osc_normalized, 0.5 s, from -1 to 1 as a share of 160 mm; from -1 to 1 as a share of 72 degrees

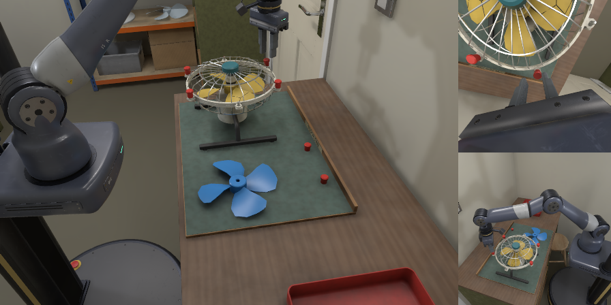R 592 358 1033, 1 0 -100, -62 78 0, 31. Base. Camera 474 -633 1465, -1 77 -64, 100 -2 -4

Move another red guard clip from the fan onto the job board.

[-0.011, 0.036, -0.030, -0.001, 0.000, -0.018, 0.43, 0.000, 0.000, 0.000]
